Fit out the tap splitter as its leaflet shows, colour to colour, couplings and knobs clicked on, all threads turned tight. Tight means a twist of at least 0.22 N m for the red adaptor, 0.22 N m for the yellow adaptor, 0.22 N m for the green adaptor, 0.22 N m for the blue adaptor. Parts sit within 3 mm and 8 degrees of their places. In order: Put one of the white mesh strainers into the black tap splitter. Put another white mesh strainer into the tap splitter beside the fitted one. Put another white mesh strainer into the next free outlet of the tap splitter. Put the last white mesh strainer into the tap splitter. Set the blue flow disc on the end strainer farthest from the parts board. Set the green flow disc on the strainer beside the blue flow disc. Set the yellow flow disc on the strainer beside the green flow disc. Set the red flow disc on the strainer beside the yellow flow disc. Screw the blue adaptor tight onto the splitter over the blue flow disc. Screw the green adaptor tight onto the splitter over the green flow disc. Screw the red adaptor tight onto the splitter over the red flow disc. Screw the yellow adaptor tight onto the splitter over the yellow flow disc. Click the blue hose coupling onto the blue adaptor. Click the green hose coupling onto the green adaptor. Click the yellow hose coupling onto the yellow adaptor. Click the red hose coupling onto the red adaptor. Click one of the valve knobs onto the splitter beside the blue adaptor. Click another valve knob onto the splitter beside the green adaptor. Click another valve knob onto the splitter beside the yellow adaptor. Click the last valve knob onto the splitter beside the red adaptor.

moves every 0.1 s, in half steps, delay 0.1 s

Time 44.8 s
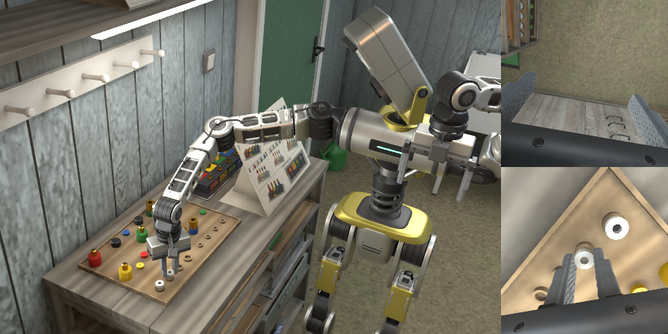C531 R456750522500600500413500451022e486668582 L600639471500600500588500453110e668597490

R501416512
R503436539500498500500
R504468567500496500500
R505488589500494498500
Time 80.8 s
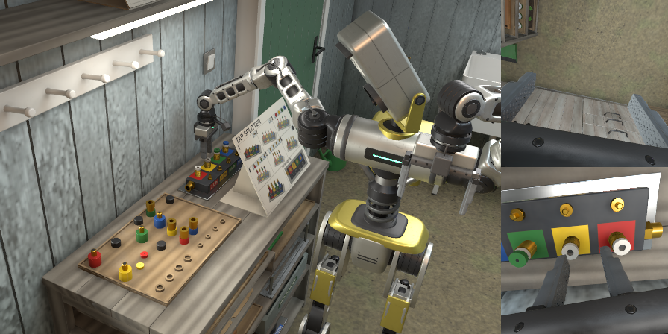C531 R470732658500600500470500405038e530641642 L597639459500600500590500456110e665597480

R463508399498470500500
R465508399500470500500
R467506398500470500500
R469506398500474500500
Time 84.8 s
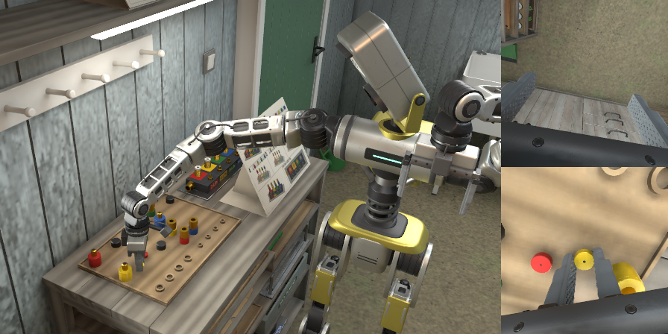C531 R433755531500600500509500400021e480671578 L597639459500600500590500456110e665597480

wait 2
R500474500
R500446500
R501424504
R504416513
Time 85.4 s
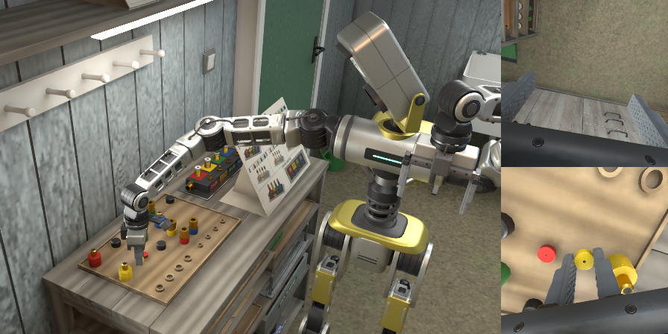C531 R433747532500600500509500400021e480668580 L597639459500600500590500456110e665597480

R512438542500504500500
R521470572500510500500
R528488595500518500500
R530496604500526498500
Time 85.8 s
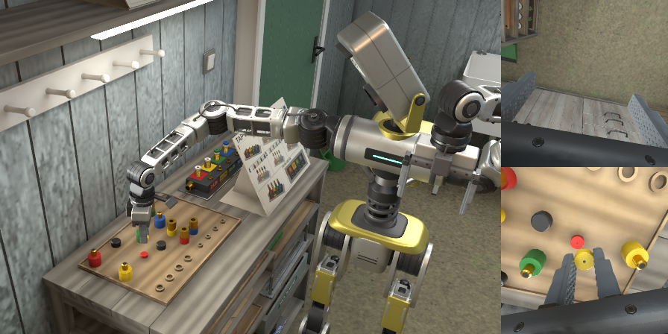C531 R436736540499600500505500400021e482661593 L597639459500600500590500456110e665597480

R532498606500532498500
R532498606500536500500
R532496606500536500500
R530496606500534498500e547466562
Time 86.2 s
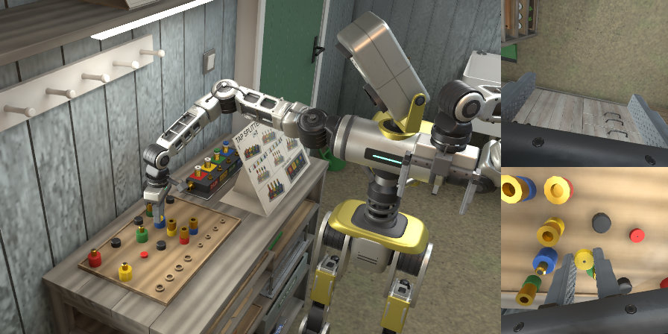C531 R444735567499600500478500402021e489652611 L597639459500600500590500456110e665597480

R530498606500532498500
R532498606500526500500
R532498608502516500500
R530496606
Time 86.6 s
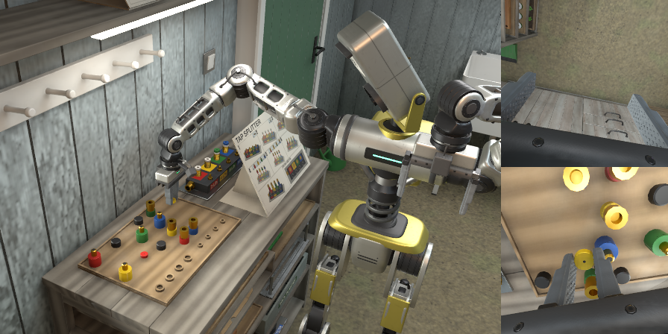C531 R450735587500600500459500409021e501644624 L597639459500600500590500456110e665597480

R530496606500502500500
R530498606e555486537
R532498606e553496535
R530496606e552498530
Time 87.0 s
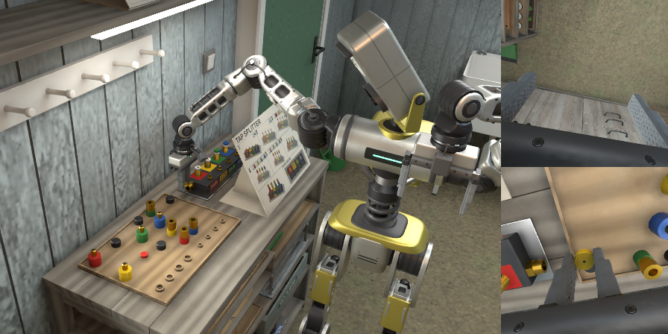C531 R457734614500600500456500410021e512638632 L597639459500600500590500456110e665597480

R530496606e550502528
R532496608
R532498606
R532498606
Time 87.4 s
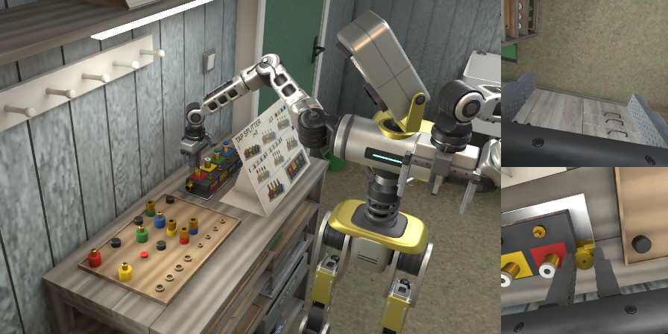C531 R463733634499600500456499410021e524639639 L597638459500600500590500456110e665597480

R530496606
R528496604
R525498585
R519498562
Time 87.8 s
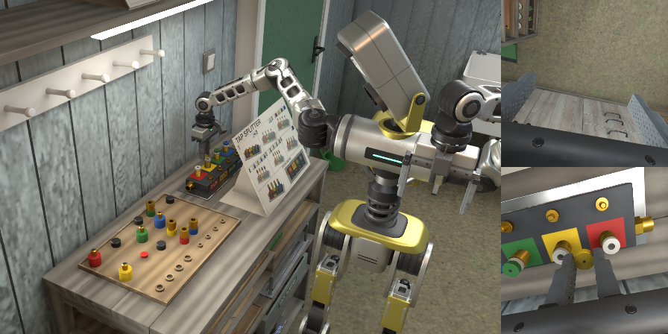C531 R471733660500600500456499410021e532643643 L597638459500600500590500456110e665597480

R509498534
R502500510
hold
hold
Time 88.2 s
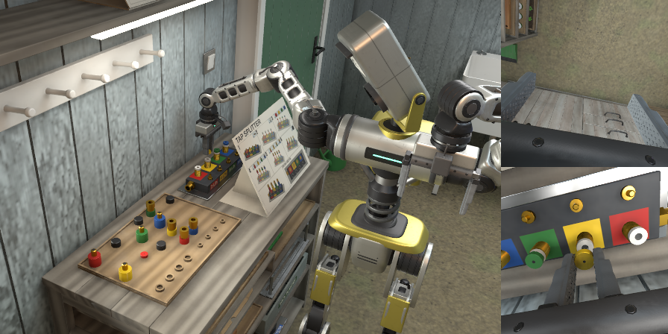C531 R472732666500600500456500410021e533646644 L597639459500600500590500456110e665597480

R498512498
R498526498
R498526500
R500520500
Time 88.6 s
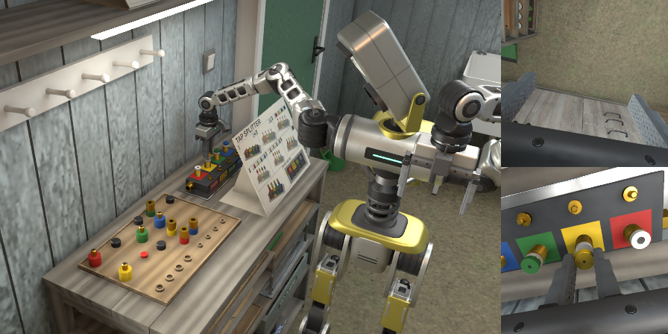C531 R472735666500600500456500410021e533647644 L597639459500600500590500456110e665597480

R502514500
R500510500
hold
R500502500
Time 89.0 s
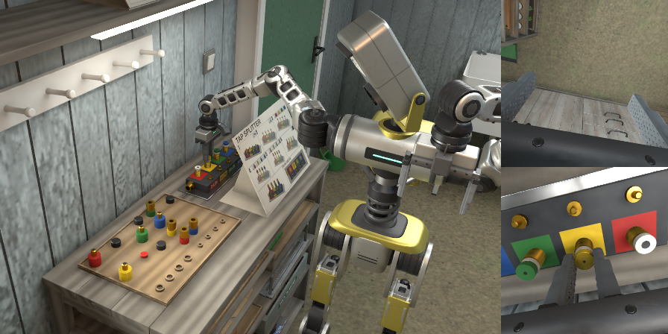C531 R472739666500600500456500410021e532649644 L597638459500600500590500456110e665597480

hold
R500500500
R500500500500500500513
hold
hold
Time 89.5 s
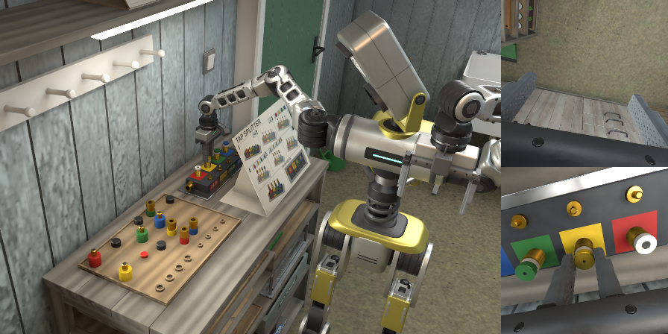C531 R472739666500600500456500410023e532649644 L597639459500600500590500456110e665597480

hold
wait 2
R498478498500500500503
R497460491
R490464470500498500500
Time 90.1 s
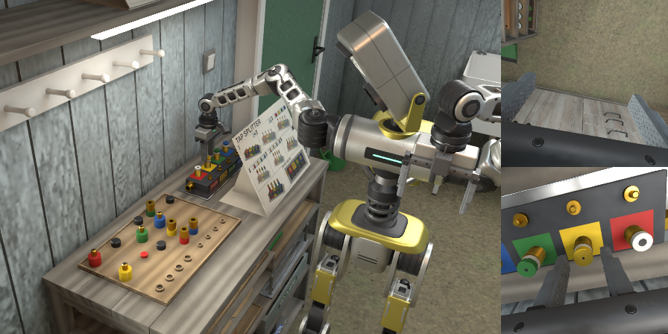C531 R472736665499600500456500410037e532648644 L597638459500600500590500456110e665597480

R482478445500496500500
R474494421500488498500
R472504407500480498500
R469508400500476500500
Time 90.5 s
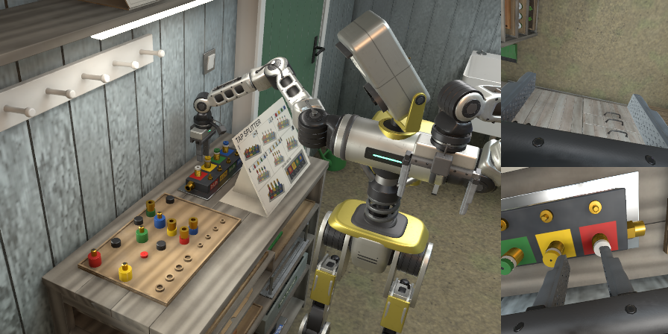C531 R468732652500600500462501407037e531642642 L597639459500600500590500456110e665597480

R469508402500474500500
R469508402498472500500
R469508400498474500500
R469508402500476500500
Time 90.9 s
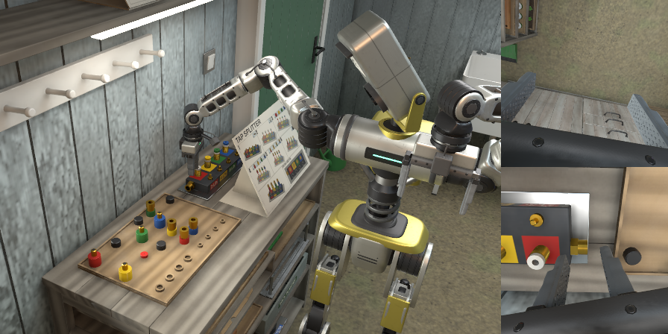C531 R461734630500600500482500402037e523641639 L597639459500600500590500456110e665597480

R469508402500478500500
R469508402500486500500
R471508400498494500500
R471508402
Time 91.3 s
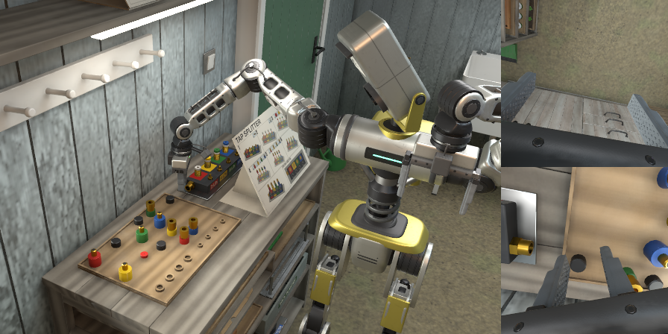C531 R454736608500600500495500400037e512642633 L597638459500600500590500456110e665597480

R469506402
R467506402500500502500
R469508402
R471508402
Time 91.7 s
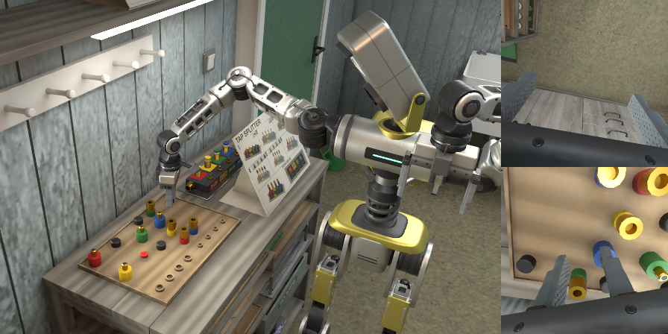C531 R448737586500600500495500400037e500645624 L597639459500600500590500456110e665597480

R469508402
R469508400
R469508400
R469508402
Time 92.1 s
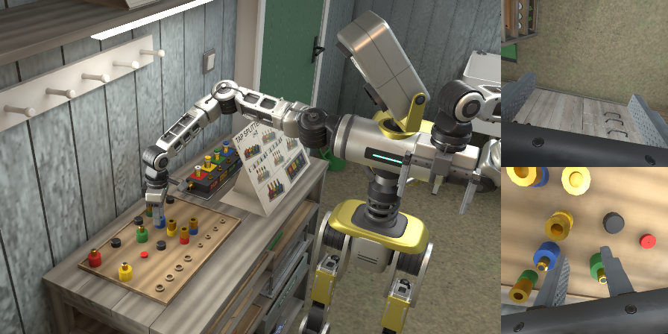C531 R441739564500600500495500400037e490652611 L597638459500600500590500456110e665597480

R470508406
R476506423
R482502445
R490500470
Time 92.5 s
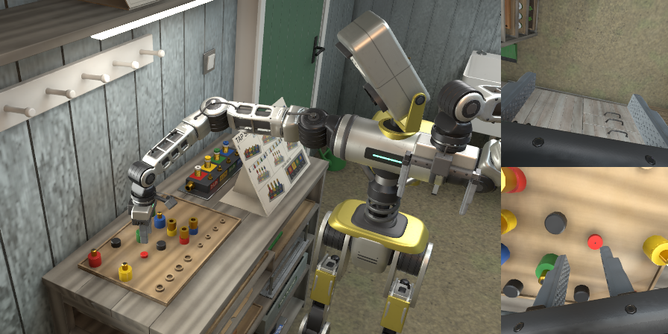C531 R435740546500600500495500400037e482660596 L597639459500600500590500456110e665597480

hold
hold
hold
R498522502
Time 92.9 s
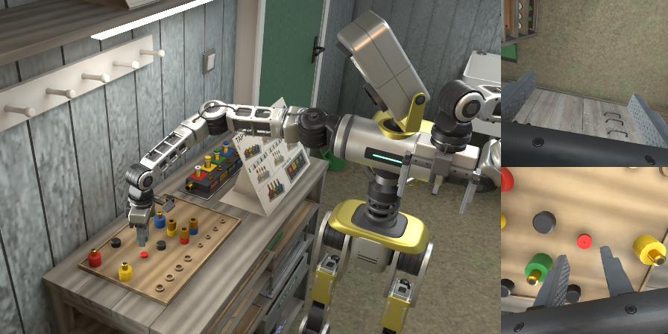C531 R434740544500600500495500400037e482661593 L597638459500600500590500456110e665597480

R498542502
R498550500
R498546500
R500538500
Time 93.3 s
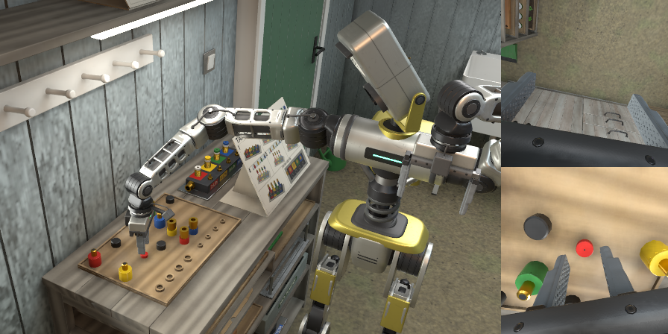C531 R434749544500600500495500400037e481664590 L597639459500600500590500456110e665597480

R500530502
R500520500
R500510500
hold
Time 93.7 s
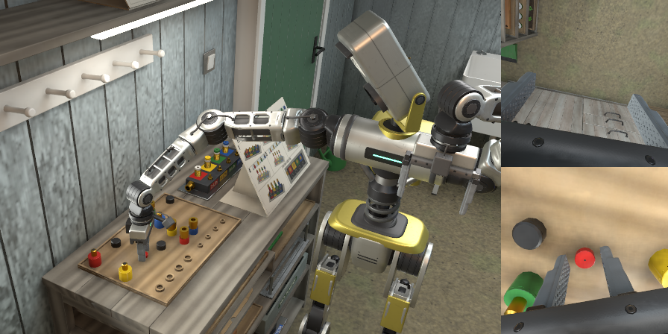C531 R434755544500600500495500400037e481666588 L597639459500600500590500456110e665597480

R500502500
R500502500500500500480
hold
hold
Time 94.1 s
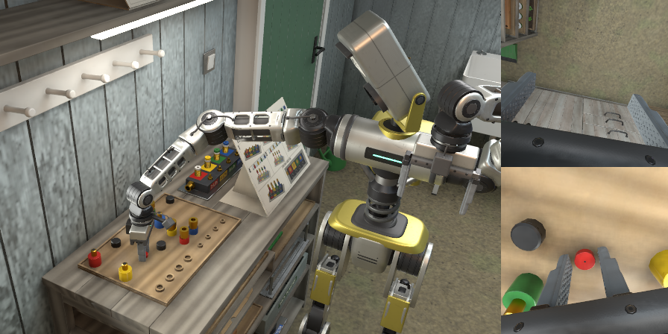C531 R434755544500600500495500400022e481667587 L597639459500600500590500456110e665597480

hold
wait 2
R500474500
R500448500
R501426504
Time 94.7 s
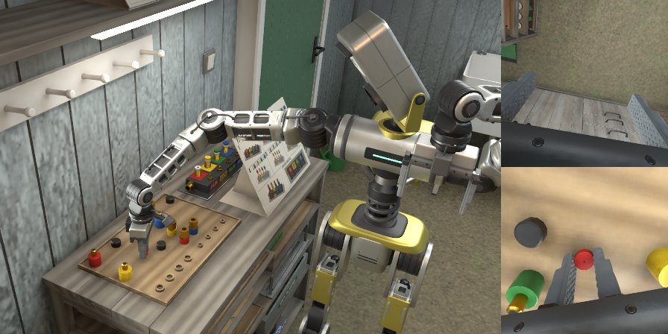C531 R434751544500600500495500400022e481666588 L597639459500600500590500456110e665597480

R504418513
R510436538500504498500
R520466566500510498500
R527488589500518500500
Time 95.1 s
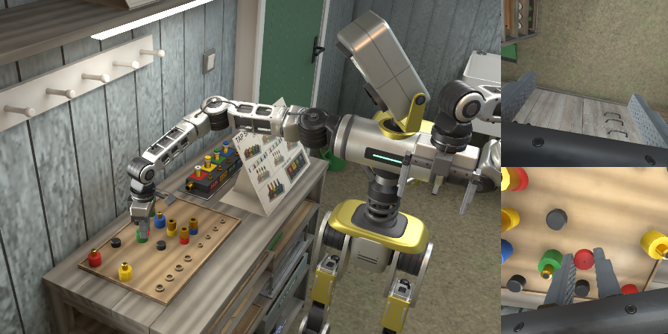C531 R436737549500600500493500400023e483659597 L597639459500600500590500456110e665597480

R529494600500526500500e537468577
R531496602500530498500e543472574
R529496602500532498500
R528498604500530500500
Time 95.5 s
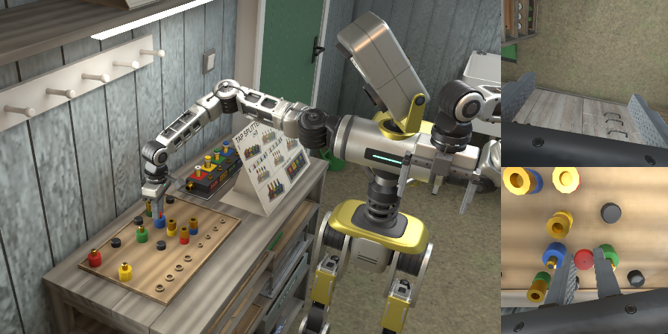C531 R441735568500600500476500403022e491652613 L597639459500600500590500456110e665597480

R530498604500528500500
R530496604500518500500
R530496604500508500500e553478547
R530496604e552486543
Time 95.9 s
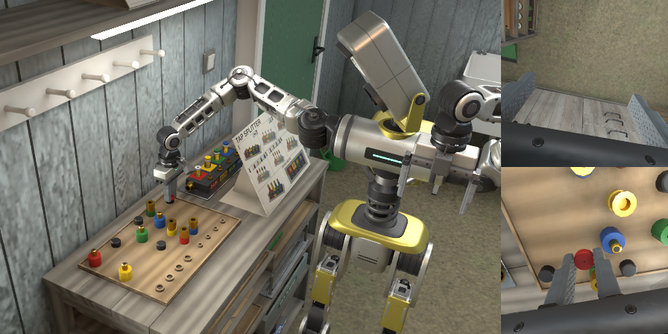C531 R448735591500600500458500409022e501645625 L597639459500600500590500456110e665597480

R529496602e549488536
R529496602502500498500e548490532
R528496604
R528496604
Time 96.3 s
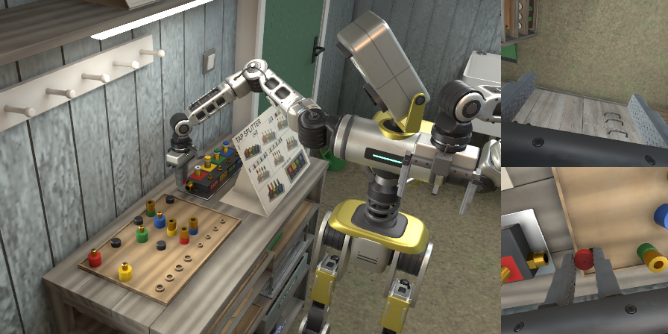C531 R454734614500600500457500410022e513642634 L597639459500600500590500456110e665597480

R531496602
R531496602
R529496600
R524496583
